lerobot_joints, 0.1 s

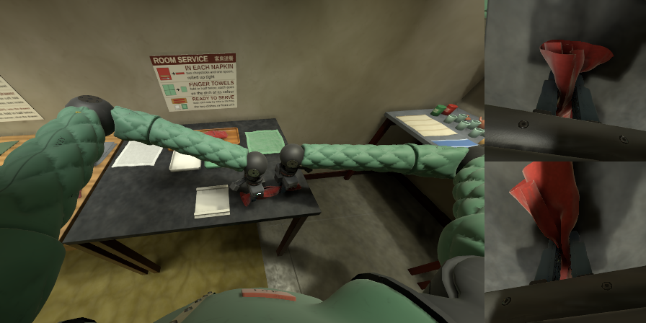R joints 68 61 -91 131 68 -82 -27, 536 -243 815, 0 0 -100, -99 -17 0, 13. L joints 88 17 -111 120 76 -72 25, 511 -103 815, -1 0 -100, 99 16 -1, 17. Torso joints 672. Base. Head -7 46. Camera 142 -14 1432, 69 -8 -72, -12 -99 0
{"right_j1.pos": 68.2, "right_j2.pos": 61.0, "right_j3.pos": -91.3, "right_j4.pos": 131.5, "right_j5.pos": 67.9, "right_j6.pos": -82.0, "right_j7.pos": -27.4, "right_grip.pos": 12, "left_j1.pos": 87.7, "left_j2.pos": 16.8, "left_j3.pos": -111.2, "left_j4.pos": 120.0, "left_j5.pos": 76.5, "left_j6.pos": -72.1, "left_j7.pos": 25.0, "left_grip.pos": 15, "t1.pos": 672.2, "forward.pos": 0.0, "left.pos": 0.0, "turn_left.pos": 0.0, "pan.pos": -7.0, "tilt.pos": 45.8}

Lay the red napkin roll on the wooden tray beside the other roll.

{"right_j1.pos": 68.2, "right_j2.pos": 61.0, "right_j3.pos": -91.3, "right_j4.pos": 131.5, "right_j5.pos": 67.9, "right_j6.pos": -82.0, "right_j7.pos": -27.5, "right_grip.pos": 9, "left_j1.pos": 87.7, "left_j2.pos": 16.8, "left_j3.pos": -111.2, "left_j4.pos": 120.0, "left_j5.pos": 76.3, "left_j6.pos": -72.1, "left_j7.pos": 25.1, "left_grip.pos": 14, "t1.pos": 672.2, "forward.pos": 0.1, "left.pos": 0.2, "turn_left.pos": 0.0, "pan.pos": -7.0, "tilt.pos": 45.8}
